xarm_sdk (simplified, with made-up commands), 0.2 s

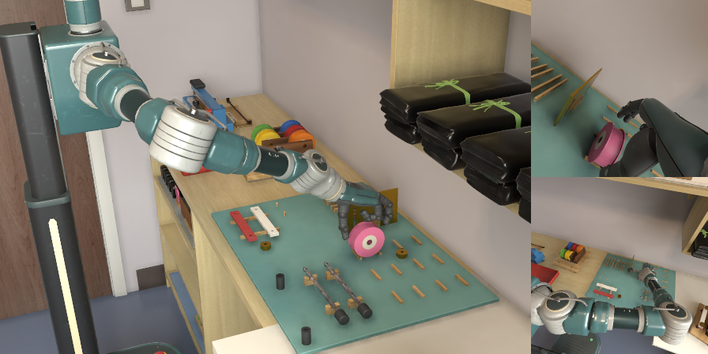R 560 -390 84, 21 0 -98, 98 1 21, 83, tips 15 -2 124, 24 95 125, 6 96 125, -10 40 66, -22 39 60. Base. Camera -57 -1569 833, 28 86 -43, 94 -33 -4
arm.set_servo_cartesian([560.3, -390.3, 83.6, 167.8, -0.1, 90.5])
arm.set_gripper_position(731)
arm.move_thumb(14.8, -2.1, 124.3)
arm.move_index(23.5, 95.3, 125.1)
arm.move_middle(6.0, 95.5, 125.4)
arm.move_ring(-10.2, 40.2, 66.2)
arm.move_little(-21.6, 38.7, 59.8)
base.move(0.0, 0.0, 0.0)

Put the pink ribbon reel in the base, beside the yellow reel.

arm.set_servo_cartesian([560.6, -389.8, 79.5, 167.8, -0.1, 90.5])
arm.set_gripper_position(728)
arm.move_middle(6.0, 95.1, 125.3)
arm.move_ring(-10.2, 40.3, 66.3)
arm.move_little(-21.4, 38.7, 59.8)
